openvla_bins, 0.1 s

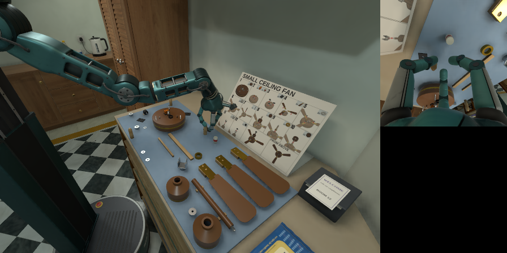R 89 -6 828, -3 81 58, -82 31 -48, 26, tips 0 -22 152, 18 10 152, -18 10 152. Base. Camera 566, -2 -81 -58

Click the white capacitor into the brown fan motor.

134 135 125 128 138 133 53 128 128 128 128 128 128 128 128 128 128 128 128
